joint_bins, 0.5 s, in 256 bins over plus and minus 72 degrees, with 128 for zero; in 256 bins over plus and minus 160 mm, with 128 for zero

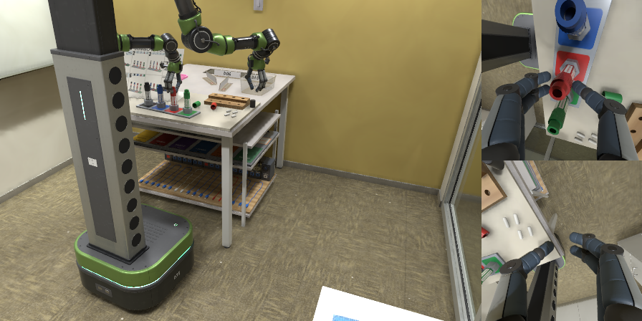R joints 33 12 79 38 -103 76, 483 -405 937, 0 0 -100, -25 -97 0, 24, tips 0 -21 145, 12 20 147, -12 20 147. L joints -33 -1 88 -15 -65 -142, 405 20 880, -25 -1 -97, 97 2 -25, 32, tips 0 25 146, 12 -25 147, -12 -24 147. Torso joints 807. Base. Camera -1124 -1146 1437, 80 40 -45, 46 -89 2

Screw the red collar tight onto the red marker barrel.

128 128 128 128 128 128 48 128 128 128 128 128 128 128 128 128 127 130 125 118 87 222 67 128 128 128 128 128 128 128 128 128 128 128 128 128
